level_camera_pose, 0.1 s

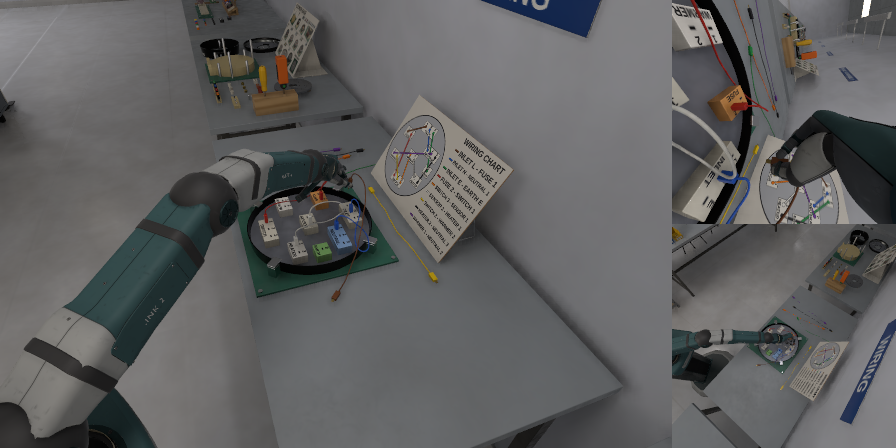R 32 635 933, 60 76 24, -21 -14 97, 0, tips 13 37 124, 16 58 125, 7 45 63. Base. Camera 766, 0 65 76, 100 0 0
R508659483560576524479486597000t500500500i500500500m500500500 B500500500

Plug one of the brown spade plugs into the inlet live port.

R509657482545586523501474597000t504519493i503482492
